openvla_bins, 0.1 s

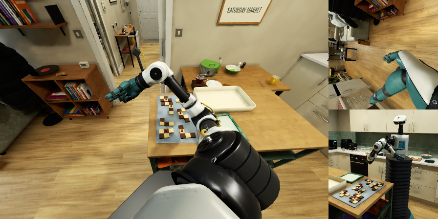R -224 -50 448, -78 56 -28, -38 -6 92, 96, tips 15 -12 123, 23 106 124, 6 106 125, -10 40 67, -21 39 60. Base. Head -44 47. Camera 668, 0 -68 -73

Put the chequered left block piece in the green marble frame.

126 115 130 96 131 145 255 128 128 128 128 128 128 128 128 128 128 128 128 128 128 128 128 128 128 128 128
